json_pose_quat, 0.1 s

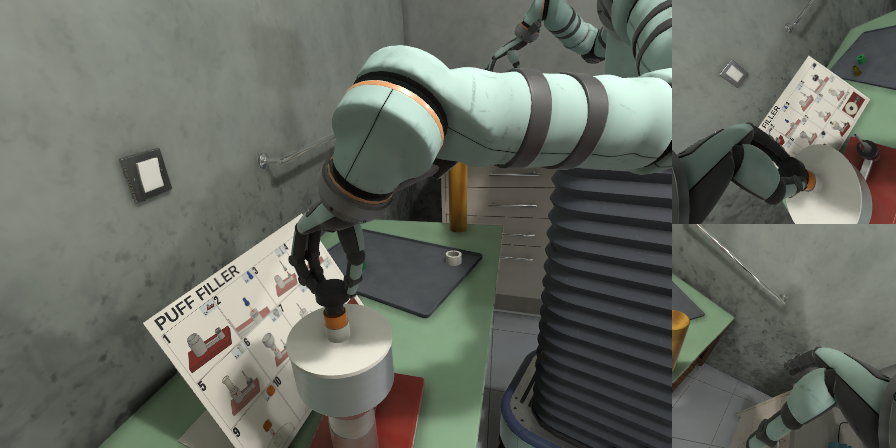R 375 -227 398, 0 0 -100, 100 0 0, 81, tips 13 -10 103, 18 89 104, 3 90 105. L 198 724 278, 1 3 -100, -100 -4 -1, 26, tips 16 -20 104, 14 -58 105, 3 -59 105. Base. Camera -59 957 489, 66 -65 -38, -73 -67 -13
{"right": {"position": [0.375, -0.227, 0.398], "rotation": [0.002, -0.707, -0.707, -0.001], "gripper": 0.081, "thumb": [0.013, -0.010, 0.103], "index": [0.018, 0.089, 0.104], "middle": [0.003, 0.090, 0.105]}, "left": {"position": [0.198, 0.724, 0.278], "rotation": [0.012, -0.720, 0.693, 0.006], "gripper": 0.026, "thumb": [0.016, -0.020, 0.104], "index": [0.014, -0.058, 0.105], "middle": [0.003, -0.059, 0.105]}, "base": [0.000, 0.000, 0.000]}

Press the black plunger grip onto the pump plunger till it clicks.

{"right": {"position": [0.376, -0.224, 0.398], "rotation": [0.001, -0.707, -0.707, 0.000]}, "left": {"position": [0.196, 0.726, 0.269], "rotation": [0.008, -0.722, 0.692, 0.007], "gripper": 0.011, "thumb": [0.018, -0.059, 0.084], "index": [0.017, -0.033, 0.095], "middle": [0.003, -0.046, 0.100]}}
